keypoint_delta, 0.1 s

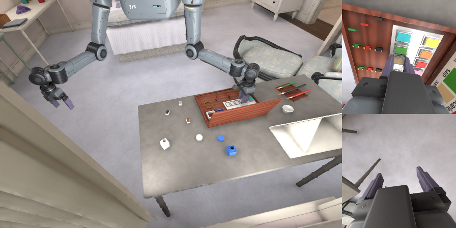R -682 622 649, 0 100 0, -97 0 23, 94. L 388 749 736, 0 100 0, 20 0 -98, 29. Base. Camera 789, -7 75 65, 100 9 0

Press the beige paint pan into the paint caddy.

R500500500 L500501499503500485497500515 B500500500
